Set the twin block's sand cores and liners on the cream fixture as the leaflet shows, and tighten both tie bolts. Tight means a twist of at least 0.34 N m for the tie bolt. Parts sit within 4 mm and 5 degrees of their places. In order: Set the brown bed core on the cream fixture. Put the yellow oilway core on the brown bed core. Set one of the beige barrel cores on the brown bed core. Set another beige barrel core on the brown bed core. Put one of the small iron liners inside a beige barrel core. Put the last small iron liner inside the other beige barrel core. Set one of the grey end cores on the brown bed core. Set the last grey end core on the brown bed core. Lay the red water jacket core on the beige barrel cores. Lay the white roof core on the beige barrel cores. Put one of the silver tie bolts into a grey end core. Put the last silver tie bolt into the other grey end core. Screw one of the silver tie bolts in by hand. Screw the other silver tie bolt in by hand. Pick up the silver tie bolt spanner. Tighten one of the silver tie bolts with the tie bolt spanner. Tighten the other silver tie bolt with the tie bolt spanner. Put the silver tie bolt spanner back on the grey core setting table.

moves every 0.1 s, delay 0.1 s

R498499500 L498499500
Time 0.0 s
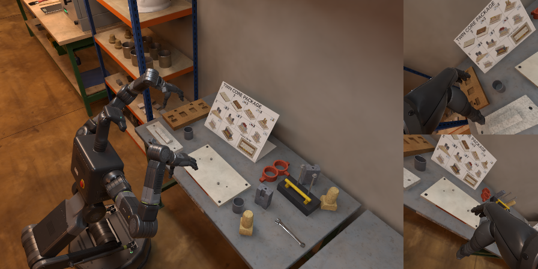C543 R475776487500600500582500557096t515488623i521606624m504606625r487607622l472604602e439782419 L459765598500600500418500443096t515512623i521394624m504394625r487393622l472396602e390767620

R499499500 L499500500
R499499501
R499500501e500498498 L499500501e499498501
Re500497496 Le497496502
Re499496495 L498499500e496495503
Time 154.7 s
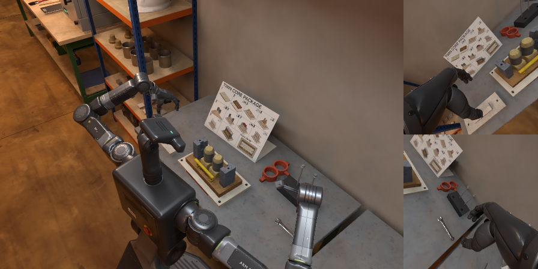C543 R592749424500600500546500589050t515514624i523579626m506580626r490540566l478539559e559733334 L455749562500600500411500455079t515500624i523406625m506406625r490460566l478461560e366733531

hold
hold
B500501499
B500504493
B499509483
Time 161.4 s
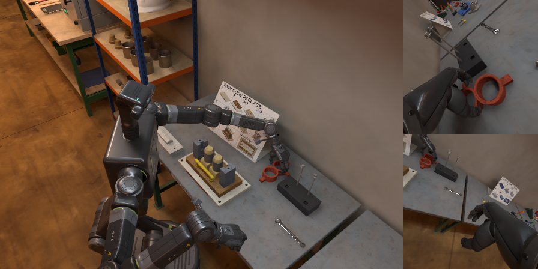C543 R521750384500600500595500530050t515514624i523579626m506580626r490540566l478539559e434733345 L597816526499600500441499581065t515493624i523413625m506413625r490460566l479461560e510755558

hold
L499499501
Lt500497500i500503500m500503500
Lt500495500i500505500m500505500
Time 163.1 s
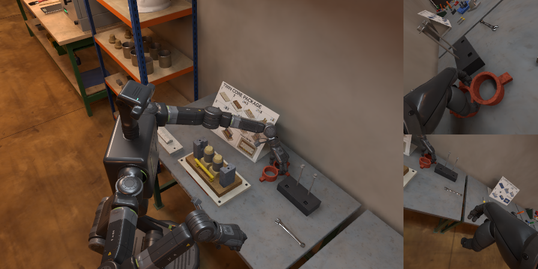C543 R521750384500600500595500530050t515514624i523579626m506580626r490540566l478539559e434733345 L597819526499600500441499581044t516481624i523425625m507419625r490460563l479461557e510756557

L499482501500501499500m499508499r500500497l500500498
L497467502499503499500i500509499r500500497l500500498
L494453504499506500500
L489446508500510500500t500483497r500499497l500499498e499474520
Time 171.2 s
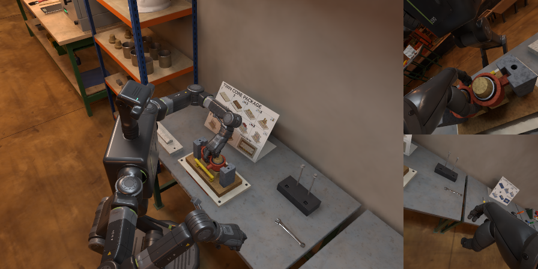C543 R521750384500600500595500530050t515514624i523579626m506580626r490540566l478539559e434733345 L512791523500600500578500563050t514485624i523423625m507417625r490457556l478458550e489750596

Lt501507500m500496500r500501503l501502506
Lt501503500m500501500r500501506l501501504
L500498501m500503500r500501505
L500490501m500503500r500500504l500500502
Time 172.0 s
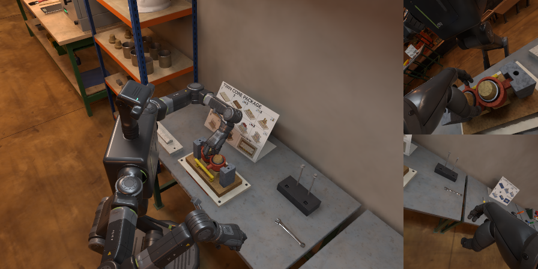C543 R521750384500600500595500530050t515514624i523579626m506580626r490540566l478539559e434733345 L512782523500600500576500565063t515492624i524415625m506415625r490459565l478460557e490748597

L506453510500482500500
L509455514500480500500l501501501e490478511
L510460517500480500500e488480512
L511466519500481500500e487485512
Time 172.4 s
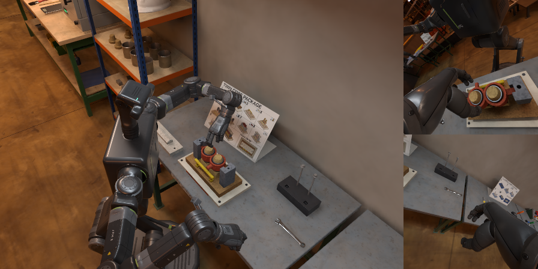C543 R521749384500600500595500530050t515514624i523579626m506580626r490540566l478539559e434732345 L515764527500600500558500582063t515492624i524415625m506415625r490459566l479461559e487740600

L511470520500480500500e486488511
Re500499500 L511474521500480500500e485489511
L509479521500481500500
L508484521500481500500
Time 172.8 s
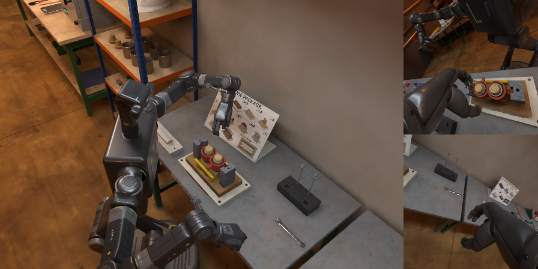C543 R521750384500600500595500530050t515514624i523579626m506580626r490540566l478539559e434732345 L520752535500600500532500595063t515492624i524415625m506415625r490460566l479461559e481734605

L507484521500481500500
L506488522500480500500
L504490521500480500500
L503492521500481499500
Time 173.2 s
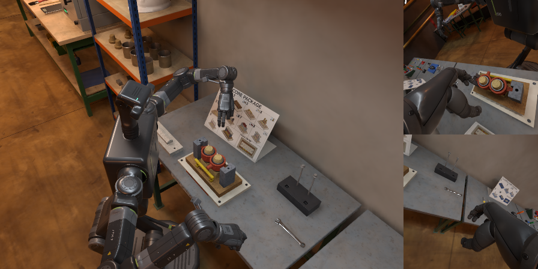C543 R521749384500600500595500530050t515514624i523579626m506580626r490540566l478539559e434733345 L523746544499600500504500600063t515492624i524415625m506415625r490460566l479461559e474732609

L503494522500481500500
L502496523500481500500
L501498523501480500500
L500499524500480500500
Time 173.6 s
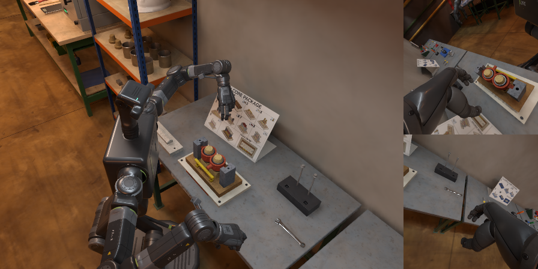C543 R521750384500600500595500530050t515514624i523579626m506580626r490540566l478539559e434733345 L523744553500600500476500597063t515492624i524415625m506415625r490460566l479461559e466732614

L500500524500481500500
L500501524500480500500
L499501522500481500500
L499501522501481500500
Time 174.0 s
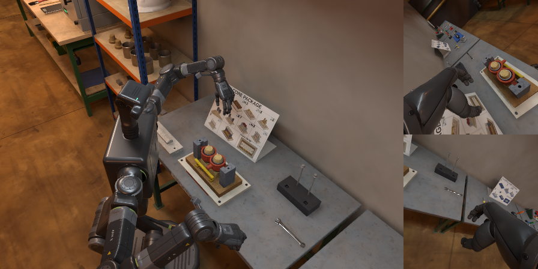C543 R521749384500600500595500530050t515514624i523579626m506580626r490540566l478539559e434733345 L523745563500600500450500586063t515492624i524415625m506415625r490460566l479461559e456732617

L500501522501480500500
L500501521500480500500
L501500519500481500500
L502499517500481500500
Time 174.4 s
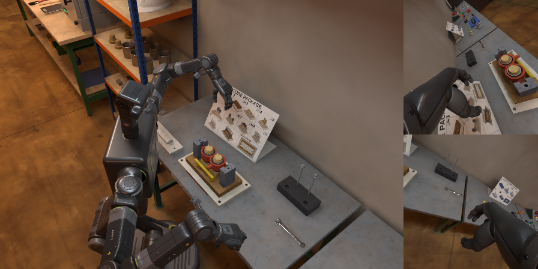C543 R521749384500600500595500530050t515514624i523579626m506580626r490540566l478539559e434733345 L523745571500600500427500569063t515492624i524415625m506415625r490460566l479461559e447732619

L503499514500480500500
L504501512500481500500
L504504509501482500500
L503510506501485500500
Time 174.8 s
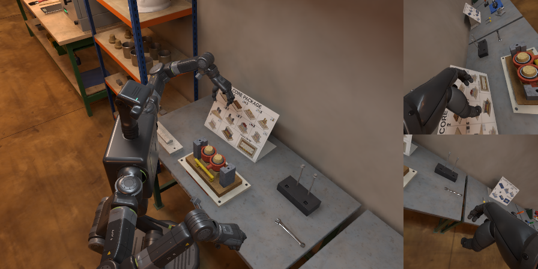C543 R521749384500600500595500530050t515514624i523579626m506580626r490540566l478539559e434733345 L524745577500600499411500546063t515492624i524415625m506415625r490460566l479461559e442733620

L502513503500488500500
L502509501500494500500
L501503500500498500500
hold
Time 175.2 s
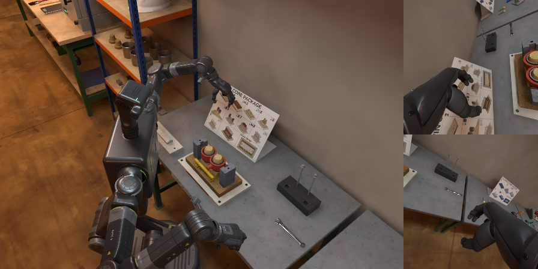C543 R521749384500600500595500530050t515514624i523579626m506580626r490540566l478539559e434733345 L525750579500600500406500533063t515492624i524415625m506415625r490460566l479461559e440733620

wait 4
L502500500
hold
hold
L501500500
B500499504
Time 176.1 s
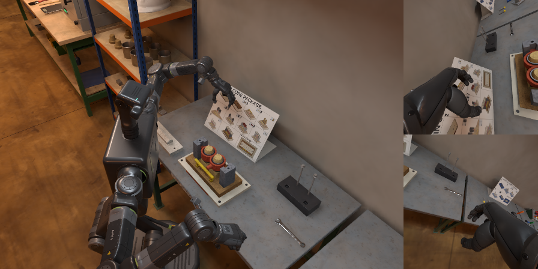C543 R521749384500600500595500530050t515514624i523579626m506580626r490540566l478539559e434733345 L525750578500600500406500533063t515492624i524415625m506415625r490460566l479461559e440733620

B501496514
B503493527
B504489539
B505486551
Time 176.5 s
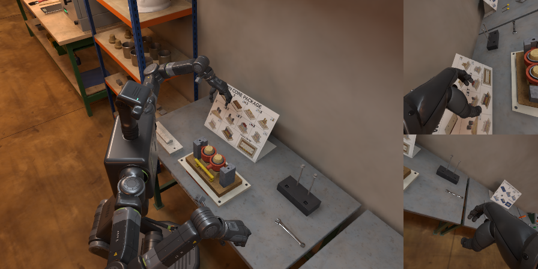C543 R527749388500600500594500535050t515514624i523579626m506580626r490540566l478539559e440733344 L520750582500600500404500527063t515492624i524415625m506415625r490460566l479461559e435733619

B506484559
B507482567
B507480573
B508480574
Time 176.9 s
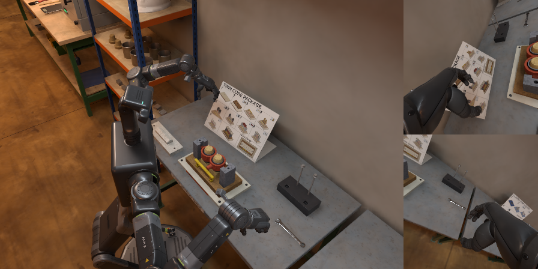C543 R546749400500600500585500552050t515514624i523579626m506580626r490540566l478539559e467733341 L502750590500600500400500509063t515492624i524415625m506415625r490460566l479461559e413733611

B508481573
B507482569
B506483565
B506485557
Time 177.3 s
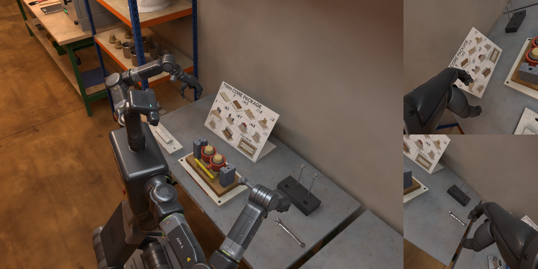C543 R565750419500600500572500570050t515514624i523579626m506580626r490540566l478539559e502733345 L481750595500600500401500487063t515492624i524415625m506415625r490460566l479461559e389733596

B505487547
B503490535
B502494523
B501497510
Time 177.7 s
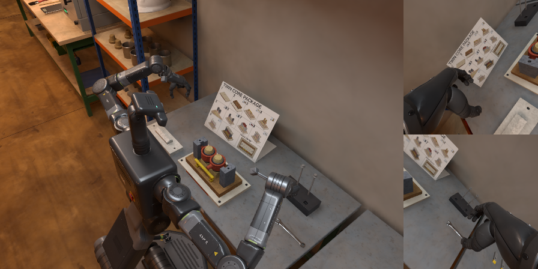C543 R575750433500600500562500579050t515514624i523579626m506580626r490540566l478539559e524733351 L468750595500600500404500474063t515492624i524415625m506415625r490460566l479461559e374733583

hold
hold
hold
hold
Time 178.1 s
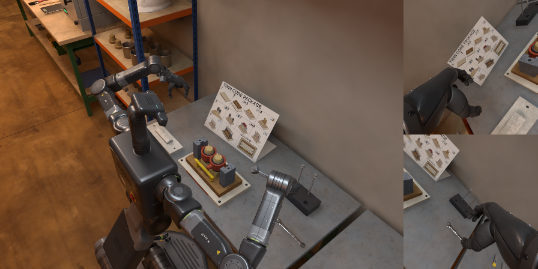C543 R575749434500600500561500579050t515514624i523579626m506580626r490540566l478539559e526733352 L467750596500600500404500473063t515492624i524415625m506415625r490460566l479461559e373733581

hold
L498496500500498500500t500495500i500505500m500505500
L494494501500496500500
L484501500500493500500t500495500i500505500m500505500
L475512499500491500500t499500500i500501500m500501500
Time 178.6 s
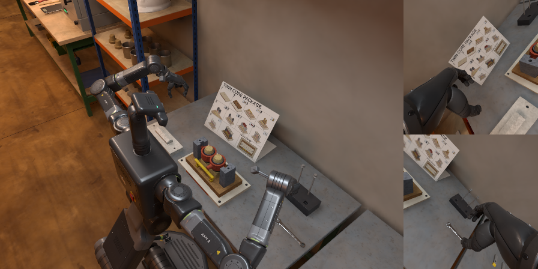C543 R575749434500600500561500579050t515514624i523579626m506580626r490540566l478539559e526733352 L465748596500600500405500470056t515489624i524418625m506418625r490460566l479461559e372733580

L468519497500488500500t500495500i500503500m500503500
L468523496500487500500t500499500i500502500m500501500
L473533496500489500500t500496500i500502500m500502500
L479543496500491500500t500499500m499500500
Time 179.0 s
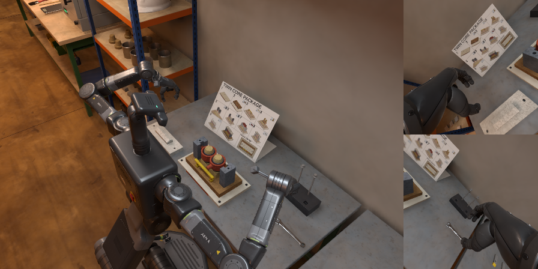C543 R575749434500600500561500579050t515514624i523579626m506580626r490540566l478539559e526733352 L453756594500600500411500455050t515485624i524421625m506421625r490460566l479461559e359732571

L483550496500493501500t500499500m499500500e478497475
L486552495500494500500t500501500m500499500e484497479
L489553495500496500500m501500500e487496484
L490554495500496500500e493495490
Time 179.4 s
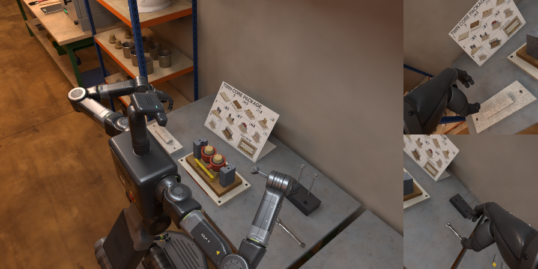C543 R575749434500600500561500579050t515514624i523579626m506580626r490540566l478539559e526733352 L445775592500600500416500445049t515485624i524422625m506421625r490460566l479461559e349731560

L492553497500497500500e498498497
L494553498500498500500e502501503
L497544499500499500500e505503507
L499533499500499500500e505505507
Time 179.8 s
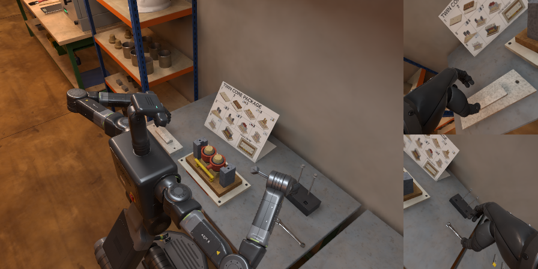C543 R575749434500600500561500579050t515514624i523579626m506580626r490540566l478539559e526733352 L442798591500600500419500442049t515485624i524422625m507421625r490460566l479461559e348730558

L500518500e504502505
Le502500502
hold
hold
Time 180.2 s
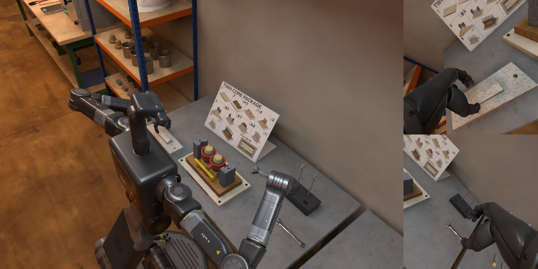C543 R575749434500600500561500579050t515514624i523579626m506580626r490540566l478539559e526733352 L441807590500600500419500441049t515485624i524422625m507421625r490460566l479461559e350731560

hold
L501509501
L501518501
L501523501
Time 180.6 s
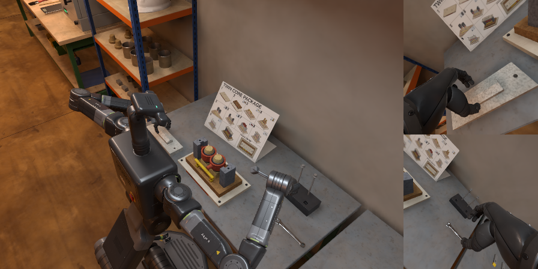C543 R575749434500600500561500579050t515514624i523579626m506580626r490540566l478539559e526733352 L441808590500600500419500441049t515485624i524422625m507421625r490460566l479461559e350731561

L501521501
L501513500
hold
hold
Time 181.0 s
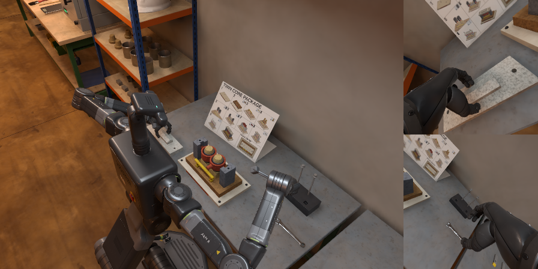C543 R575749434500600500561500579050t515514624i523579626m506580626r490540566l478539559e526733352 L441817590500600500419500441049t515485624i524422625m507421625r490460566l479461559e353732564

hold
L501501501
L501503501
L501504501
L501504501
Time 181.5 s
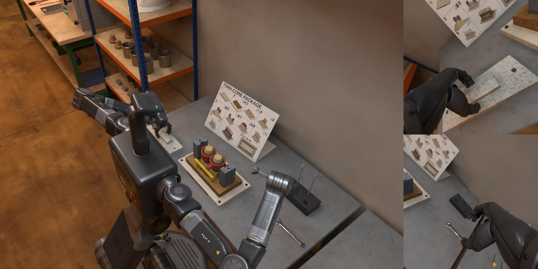C543 R575749434500600500561500579050t515514624i523579626m506580626r490540566l478539559e526733352 L441817590500600500419500441049t515485624i524422625m507421625r490460566l479461559e353733564

L501504501
L500500500t500499500
hold
L500500501
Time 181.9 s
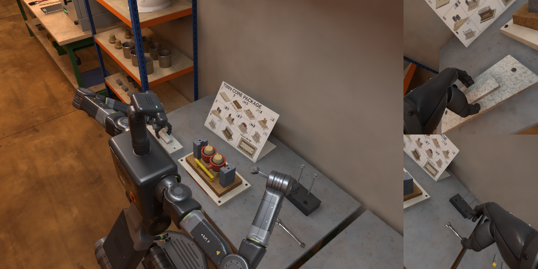C543 R575749434500600500561500579050t515514624i523579626m506580626r490540566l478539559e526733352 L441818590500600500419500441050t515486624i524422625m507421625r490460566l479461559e353733565

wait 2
Lm499499500
Lt500497500i500503500m499503500
L501499501t500495500i500505500m500505500
Li500505500
Lt500495500i500505500m500505500
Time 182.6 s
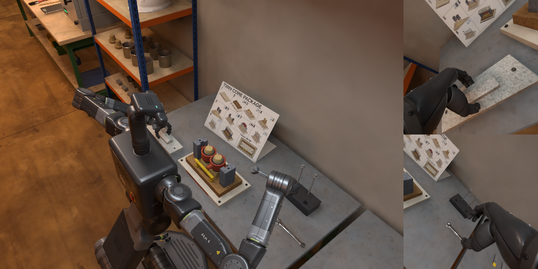C543 R575749434500600500561500579050t515514624i523579626m506580626r490540566l478539559e526733352 L441818590500600500419500441045t515484624i524424625m506424625r490460566l479461559e353733565

Lt500496500i500505500m500505500
Lt500496500i500501500m500505500
Lt500494499i499504499m500503499
Lt502477494i499512497m500510496r500500498l500500498
Lt504463487i498520495m499517493r500500497
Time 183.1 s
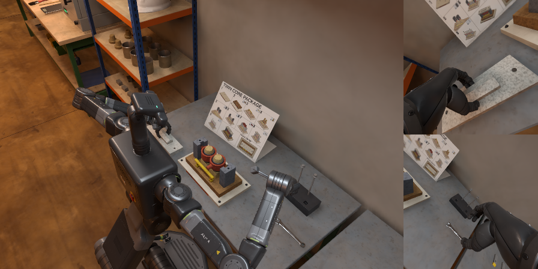C543 R575749434500600500561500579050t515514624i523579626m506580626r490540566l478539559e526733352 L441818591500600500419500441037t515479625i524428625m506428626r490460566l479461559e353733565

Lt504460484i498522494m499520492l501500497
Lt504460484i497523493m499521492r500500497
Lr500500497l501499497
Lm499521492
Lt504460483r500500497l500500498
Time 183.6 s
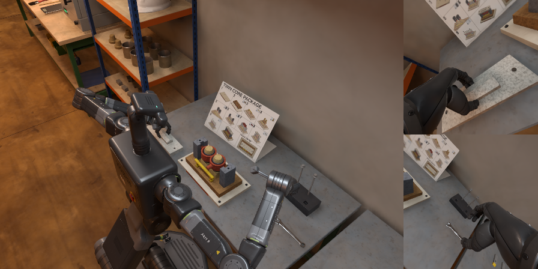C543 R575749434500600500561500579050t515514624i523579626m506580626r490540566l478539559e526733352 L441818590500600500419500441034t515477624i524429625m506429625r490460562l479461556e353733565

Ll500500498
Lr500499497l500500498
hold
L500498501
L500495501r499499498l500499499
L501491500
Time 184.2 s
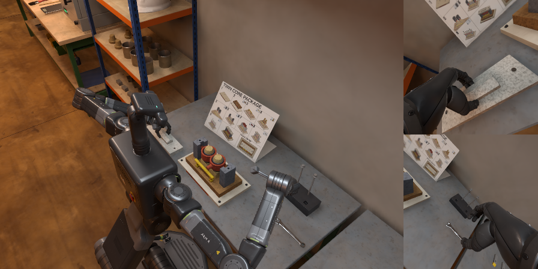C543 R575749434500600500561500579050t515514624i523579626m506580626r490540566l478539559e526733352 L441818590500600500419500441034t515477624i523428625m506428625r491459558l479460552e353733565

L502485500
L504479500
L506469500r500499499l500499499
L511462500500499500500
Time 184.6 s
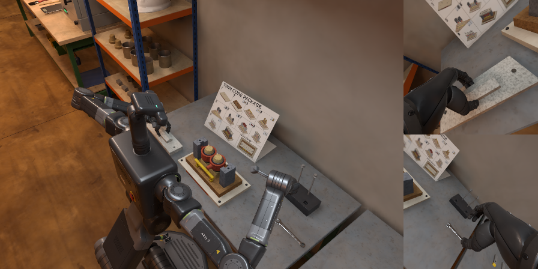C543 R574749434500600500561500579050t515514624i523579626m506580626r490540566l478539559e526733352 L441814591500600500419500441034t515477624i523429625m506429625r490458556l478459551e352732563

L519455500
L525452501500498500500
L531450500e514509516
L535449500500498500500
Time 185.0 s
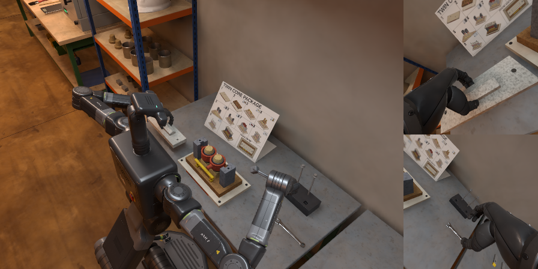C543 R574749434500600500561500579050t515514624i523579626m506580626r490540566l478539559e526733352 L448798591500600500420500440034t515477624i523429625m506429625r490457555l478458551e353731564

L539451497500498500500
L540453495500497500500
L541456492
L542457487501498500500
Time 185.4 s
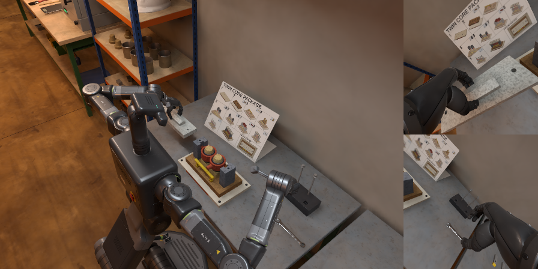C543 R575749434500600500561500579050t515514624i523579626m506580626r490540566l478539559e526733352 L462779590500600500422499437034t515477624i523429625m506429625r490457555l478458551e365734575

L542461480501498500500
Re500499500 L542465474500498500500e557493525
L540471467500498500500e559490520
L537477462e560489515
